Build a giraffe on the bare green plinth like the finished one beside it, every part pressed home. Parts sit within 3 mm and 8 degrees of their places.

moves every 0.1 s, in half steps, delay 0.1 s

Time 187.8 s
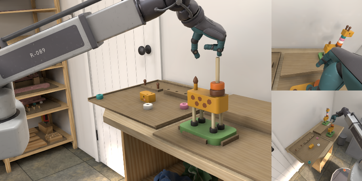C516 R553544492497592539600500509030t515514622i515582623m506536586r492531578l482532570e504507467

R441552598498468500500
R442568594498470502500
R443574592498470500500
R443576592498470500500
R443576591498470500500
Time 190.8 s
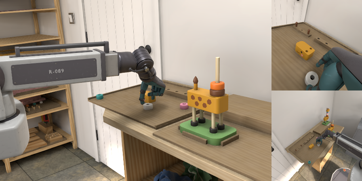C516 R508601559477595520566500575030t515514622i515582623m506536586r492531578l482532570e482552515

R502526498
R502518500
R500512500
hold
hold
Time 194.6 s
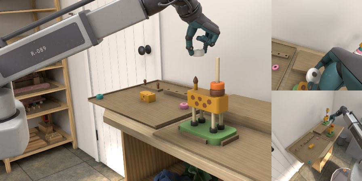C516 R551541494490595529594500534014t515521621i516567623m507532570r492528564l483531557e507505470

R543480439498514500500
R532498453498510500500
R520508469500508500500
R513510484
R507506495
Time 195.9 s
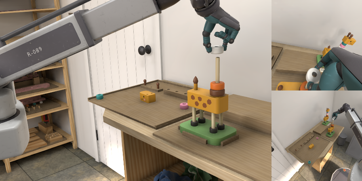C516 R560539481493595530597500524014t516521622i516567623m507532570r492529564l483531557e514501458

hold
hold
R502504500
R502508498
R502510498
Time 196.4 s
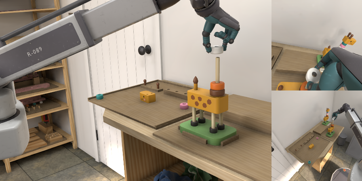C516 R560539481493595530597500524014t516521622i516567623m507532570r492529564l483531557e514501458

R504512499
R504512499
R506510501t500517495
R506510501
R504510501
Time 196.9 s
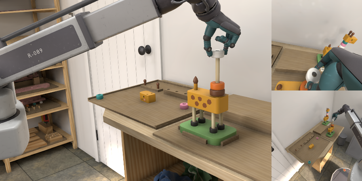C516 R561542480493595530597500524014t516521622i516567623m507532570r492529564l483531557e515504458

R500512500
R500510500
hold
hold
R502508502
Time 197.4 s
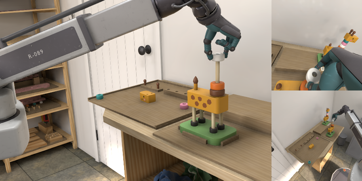C516 R561544480493595530597500524014t515521621i516567623m507532570r492529564l483531557e515506458

R502518502
R500530500
R500536500
R502542500
R502548500
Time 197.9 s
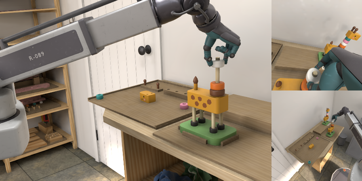C516 R560550480493595530597500524014t515521621i516567623m507532570r492529564l483531557e515510458

R500542500
R500534500t501515497i501484497
R502522500t501513497i501485497
R502516502t501509498i501489498r500500499
Rt500504499i501497499
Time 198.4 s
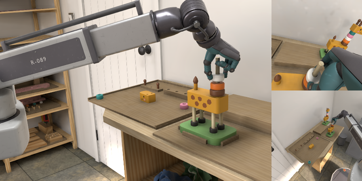C516 R561560480493595530597500524014t515520622i515567623m507532570r492529564l483531557e514519458

R500504500t500501500i501501500r499500500
Rt500500499i501501500r499500500
R502502500t500499500i500501500r500501500
Ri500501500r500500499
Rt500497500i500503500m500500501r500500501l500500501
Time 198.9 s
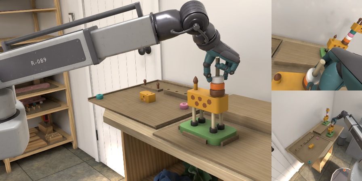C516 R560561480493595530597500524017t515519621i516569623m507532570r492529564l483531557e514520458

Rt500494500i500509500m500500503r500500503l500499504
R502498500t500498500i500505500m500502511r500501505l500500505
R502486500t499497501i499507500m500503513r500501505l500500506
R500470502l500501508
R498452508t500500501m500503507r500501503l500501505
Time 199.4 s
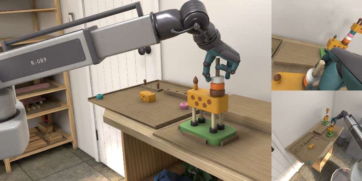C516 R561560481493595530597500524025t515515622i516577623m507533579r492530569l482531561e514519458

R496440520498500500500t500501500m500501503r500501503l500501504
R492440549496498499500m499501503r499501503
R486452581496498499500r499501503l500501502
R480490598496498499500r499501503l500501502
R479528604494496499500
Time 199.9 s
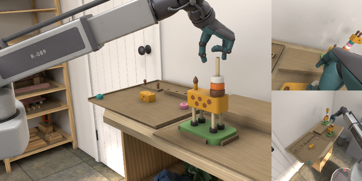C516 R558546490493596528597500524028t515515622i515580623m506536586r491531575l482532567e512507467

R479556602494496499500r500500502
R481568596496496499500l501500501
R481574592496496499500
R482574590l501500502
R482576588496498497500l500500501
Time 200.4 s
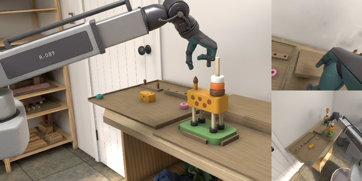C516 R553560517493597523596501528028t515515622i515580623m506536586r491532578l482533569e507518491

R483578586496496497500l500500501
R483580586496496499500l500500501
R483578584496498499500
R485572576496498497500
R487566567496498497500
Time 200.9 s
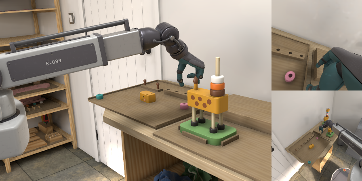C516 R548581540494598518595500530028t515515622i515580623m506536586r491532578l482532570e502535511

R490556551498498500500
R492544537
R496530522
R500516510500500500500
R501506504
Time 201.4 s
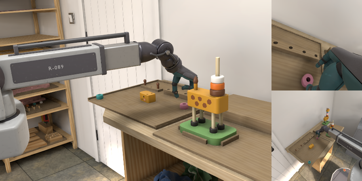C516 R545595553494598517595500531028t515515622i515580623m506536586r491532578l482532570e500546522

hold
hold
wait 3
R501500496
hold
hold
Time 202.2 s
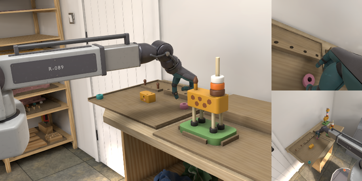C516 R545596553495598516595500531028t515515622i515580623m506536586r491532578l482532570e500547523

hold
R502512498
R500524498500498500500
R500532500
R500532500
R502530500
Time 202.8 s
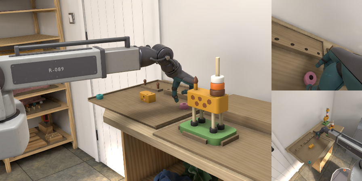C516 R544600553494599516595500532028t515515622i515580623m506536586r491532578l482532570e500551522

R502526498
R500518498
R500512498
hold
R502502500
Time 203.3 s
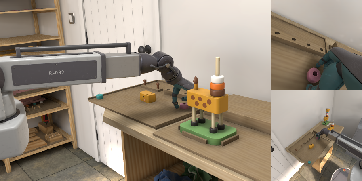C516 R544606553495598516595500532028t515515622i515580623m506536586r491532578l482532570e500556522

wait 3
R500500500t500501500i500498500
Rt500504500i500495500
Rt500508500i500491500
Rt500510500i500489500
Rt500508500i500495500
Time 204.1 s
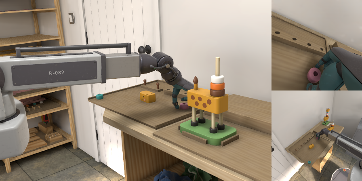C516 R544606553495598516595500532023t515518622i515575623m506536586r491532578l482532570e499556523

Rt500506500i500495500
Rt500501499i500494499
Rt501507498i502486498m501499497r500499496l501499498
Rt501514495i502481496m501498496l501499496
Rt502518494m501498496r500499496l502499496
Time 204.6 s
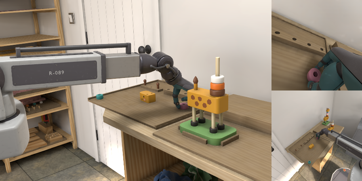C516 R544606553495598516595500532015t515522622i515568623m506536586r491531578l482532570e499556523

R502498500t501520494i502482496m500498496r500499496l502500496
R502490500m500498496r500499496l502500496
R500478498t501518495i503481496m500499496r500499496l501499496
R502462490m500499496r500499496l501499496
R506446481500502500500m500499496r500499496l500499496
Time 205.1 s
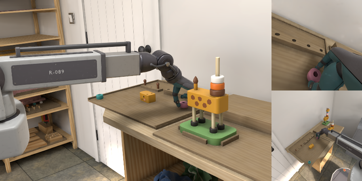C516 R544604553494598516595500532012t515523622i515567623m507533580r491530572l484531562e499554523

R510430461500504500500t502518495m500499496r500499496
R514422442500506500500t502517495i502484496m500499496r500499496l500500498
R517418426500508500500i502485497m500499496r500500496l500501499
R519416418500508500500t501516496m500500497r500500496l500501499
R519414414500508500500t501519495i502483496m500500497
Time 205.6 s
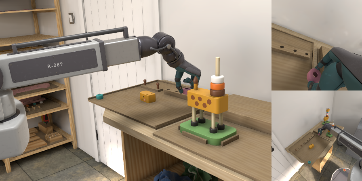C516 R546587543495598517596500529012t515522622i515566623m507532574r492528568l483530558e500538513

R520414412500510500500m500501498r500500497
R520416412500510502500
R520418412498508502500
R522418413498508500500i503482496m500500499
R522420411500510500500
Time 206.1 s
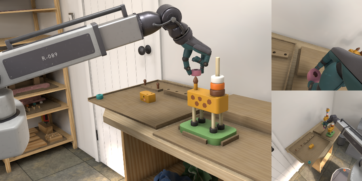C516 R552562518497598517598500520012t515523622i515567623m507532571r492528565l483531557e503519496

R521422408500510500500
R521424408500510500500
R519434414500510500500
R518450420498508502500
R516474432498506502500
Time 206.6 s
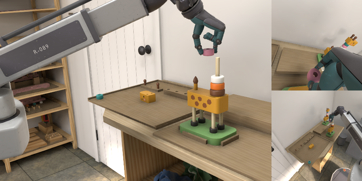C516 R557541494499598518599500511012t515523622i516567623m507532570r492528565l483531557e507502477

R513494445500506500500
R509506465
R506508481498502500500
hold
hold
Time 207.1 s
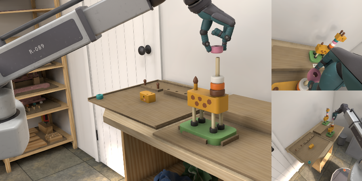C516 R560539481499598517600500507012t515523622i516567623m507532570r492528565l483531557e510499468

hold
hold
hold
R502502502
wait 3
R502502502
R501506504
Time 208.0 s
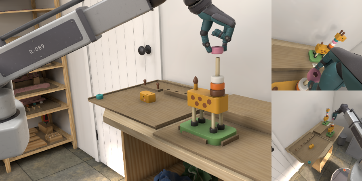C516 R560539481499599517600500507012t515523622i516567623m507532570r492528565l483531557e510499468

R502510502
R502512500
R502510498
R504510499
R506510499
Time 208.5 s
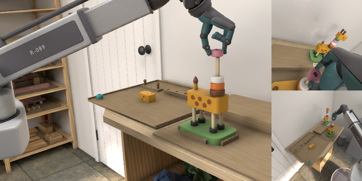C516 R560541481499599517600500507012t515523622i516567623m507532570r492528565l483531557e510501468

R504510501
R502512500
R500510500
hold
hold
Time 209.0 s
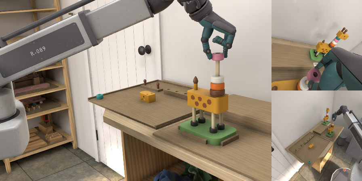C516 R560544481499599517600500507012t515523622i516567623m507532570r492528565l483531557e510504468

hold
R502510502
R502520502
R502530500
R500536500t503518495
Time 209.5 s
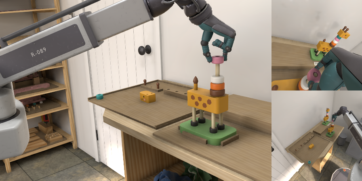C516 R560546481499599517600500507012t515523622i516567623m507532570r492528565l483531557e510506468

R500538500
R502534500t502514496i502486497
R502524500t500505499i500495499r500500499
R502516502t499500500i500501500r500501500l500500499
R500508502t499499500r499500500l500500499
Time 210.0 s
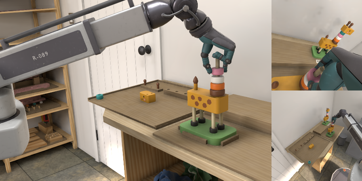C516 R560555481499599517600500507013t515523622i515568623m507532570r492529565l483531557e509513468

R502504500i500501500r500500499l500500501
R502502500t500499500r500499500l500500501
Rt500497500i500503500
Rt500493500i500509500m500500504r500500503l500500502
Rt500493500i500509500m500501507r500501506l500500508
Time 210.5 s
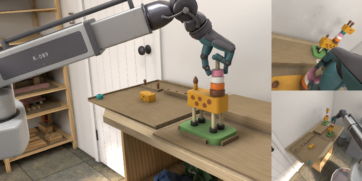C516 R560556481499599517600500507017t515520622i515571623m507532570r492528565l483531557e509514468

Rt501496500m499503512l500501510
R502498500t501500500i500502500m499502511l500500505
R502486500m500501504r500501503l500500505
R500470502t500502500m500501503r500501503l500501506
R491454515m500501503
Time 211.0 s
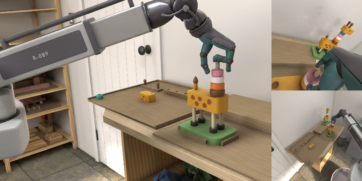C516 R560554481499599517600500507026t515516622i515579623m506534582r492530573l482531566e509513468

R481446533500498500500r499501503l500501502
R463460564498496500500m500501503r499501503l500501502
R445484591496494501500m500501502
R436508607496494501500
R437520610496494499500
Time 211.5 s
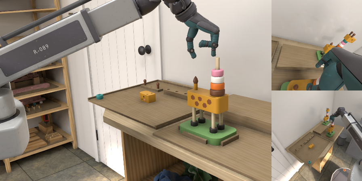C516 R550545497499599515600500510026t515517622i515579623m506536586r491531578l481532570e502505479

R437526610498494500500
R437528610498494502500
R439530610498494502500
R439532610498494500500
R439534608498494500500
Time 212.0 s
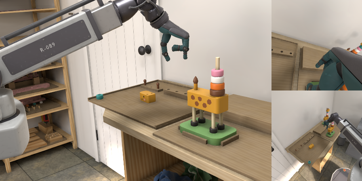C516 R533552526499599511599500515026t515517622i515579623m506536587r491531578l481532570e486511503

R439536608498494502500
R440536606498494502500
R438538606498494500500
R436538603498494500500
R433540601498494502500
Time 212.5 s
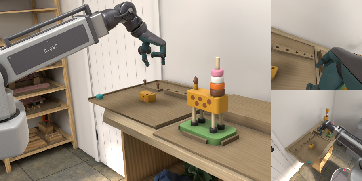C516 R515562555499600508598499520026t515517622i515579623m506536587r491531578l481532570e471519527

R427542598498494502500
R422544592498494500500
R417542587498494500500
R414544583
R409546576498496502500
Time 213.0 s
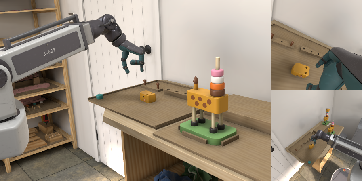C516 R494574581499600505597499524026t515517622i515579623m506536587r491531578l481532570e455528547

R407548569498494502500
R403548564498494502500
R402548560498494500500
R406546550498494500500
R416542540498494502500
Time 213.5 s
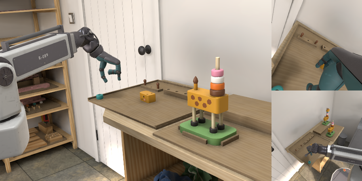C516 R468587599500600502596499529026t515517622i515579623m506536587r491531578l481532570e434538563

R435538530
R453534521500496502500
R473522513
R487514505
R495506503
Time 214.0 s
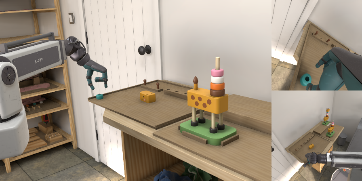C516 R453595605500600500595500532026t515517622i515579623m506536587r491531578l481532570e421545569

hold
hold
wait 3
R505498497
hold
hold
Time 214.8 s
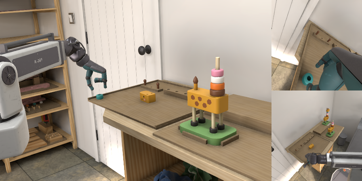C516 R453596605500600501595500532026t515517622i515579623m506536587r491531578l481532570e420546569

R502500498
hold
R502502498
R502510498
R502522498
R502530498498500500500
R502532498
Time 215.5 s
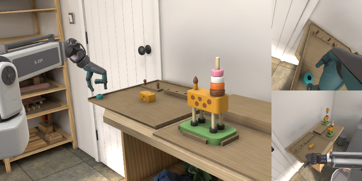C516 R453598605500600501595500532026t515517622i515579623m506536587r491531578l481532570e421548568

R502530498
R502526498
R502518498
R502510498
R502504498
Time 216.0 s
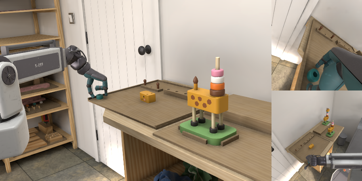C516 R453605605500600500595500532026t515517622i515579623m506536587r491531578l481532570e420554569

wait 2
Rt500502500i500497500
Rt500506500i500493500
Rt500509500i500490500
Rt500509500i500489500
Rt500508500i500495500
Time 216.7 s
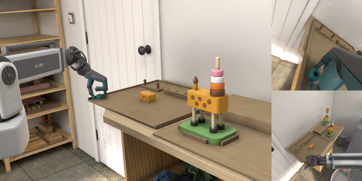C516 R453606605500600500595500532018t515521622i516573623m506536587r491531578l481532570e420554569

Rt500499500
Rt500504498i500492499m500500499r500500498l501500500
Rt501511496i502485497m500498496r500499496l501499497
Rt502518494i503481496l502499496
Rm500498496r500499496
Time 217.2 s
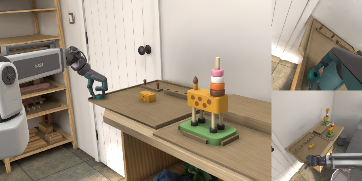C516 R453606605500600500595500532012t515524622i515567623m506536586r491531577l482532569e420554569

R502496498t501519495i502482496m500498496r500499496l502500496
R502486498m500498496r500499496l502500496
R509470498m500499496r500499496
R520454494t502519494m500499496r500499496l501499496
R540446484500502500500t502518495i502486497m500499496r500499496l500499496
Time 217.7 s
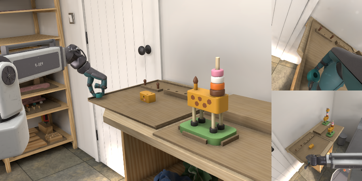C516 R454603605500600500595500532010t515524622i515564623m506532579r491530572l484531563e421552569

R563444472500504500500t502517495i502487497m500499496r500499496
R584446460500504500500t501516495i502488497m501499496r500499496l500500498
R593446451500506500500r500500496l500501498
R597446444500506500500i502488498m500500497r500500496
R596446440500506500500t502519495i502487497
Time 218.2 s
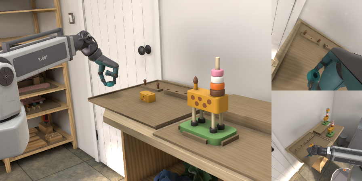C516 R471588596500600500596500529009t515523622i516564623m507531574r492528567l483530558e434540563

R593448433t502520494i502485497m500501498r500500497
R590450428500504498500t502521494m500501498
R585450423500506498500t501519494i502483496m500501498
R582452419498506500500r500501498
R578454416498506500500
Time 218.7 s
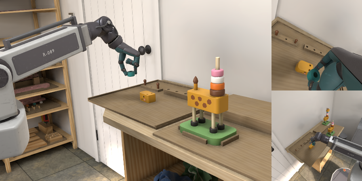C516 R495574578499600501597500525009t515525622i516565623m507532570r492528565l483531556e453528549

R575454411
R570454406500504498500
R566456403500506498500
R564458403498506500500
R562458402498506500500
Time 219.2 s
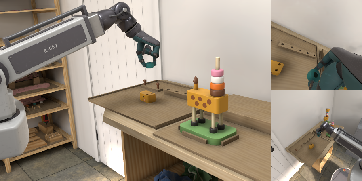C516 R514561554500600501598500520009t515525622i515565623m507533570r492529564l483531556e468518531

R562458402500506500500
R563460400500506500500
R563462398498506500500
R563464398498506498500
R563464400498506498500
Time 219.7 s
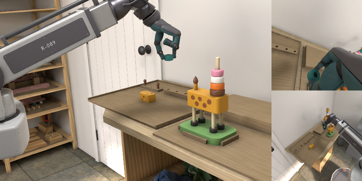C516 R530550528499600501599501515009t515525622i515565623m507533570r492529564l483531556e483509511

R563466400498506500500
R563468398498506500500
R565468399500506500500
R562472404500506500500
R557476411
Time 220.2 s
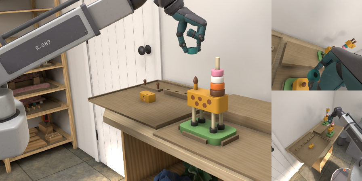C516 R547541500499600501599501510009t515525622i515565623m507533570r492529564l483531556e498500490

R548486426498504500500
R538498442498504500500
R528506461
R517508477498502498500
R508506489
